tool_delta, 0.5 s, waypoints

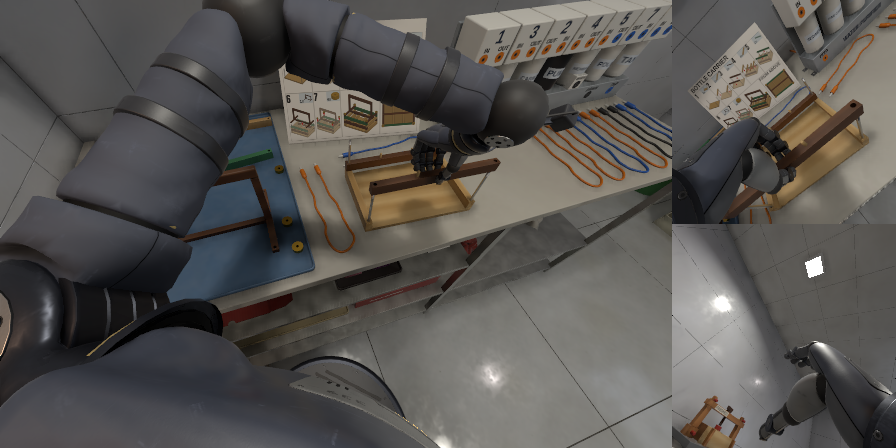R 137 -263 269, 23 2 97, -5 -100 3, 96, tips 15 -12 123, 21 106 124, 4 106 125, -13 107 122, -28 104 102. L 205 369 385, 1 100 1, 13 1 -99, 12, tips 15 -31 124, 21 -59 126, 4 -57 125, -13 -55 122, -28 -55 109. Base. Head 25 55. Camera 524, 0 82 57, 100 0 0

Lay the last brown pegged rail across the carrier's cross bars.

R500500500i500500500r500500500 L500500512499500501488t499493498i500504499m500502499r501503500l500500500 B500500500 E501499
